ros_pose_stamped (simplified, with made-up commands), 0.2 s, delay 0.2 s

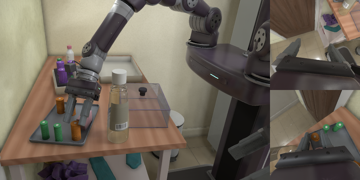R 606 84 69, 33 58 -74, 87 -50 0, 39. L 294 402 131, 63 -27 -73, -50 -86 -11, 94. Camera 591 657 440, -25 -87 -43, -97 25 5
right_pose: {position: {x: 0.6062, y: 0.0836, z: 0.0691}, orientation: {x: -0.807, y: -0.468, z: -0.311, w: 0.181}}
right_gripper: {position: 0.0388}
left_pose: {position: {x: 0.2937, y: 0.4022, z: 0.1306}, orientation: {x: 0.893, y: -0.258, z: 0.366, w: 0.047}}
left_gripper: {position: 0.0940}

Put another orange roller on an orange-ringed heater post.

right_pose: {position: {x: 0.6063, y: 0.0843, z: 0.0564}, orientation: {x: -0.807, y: -0.468, z: -0.312, w: 0.180}}
left_pose: {position: {x: 0.2936, y: 0.4022, z: 0.1306}, orientation: {x: 0.892, y: -0.259, z: 0.367, w: 0.046}}
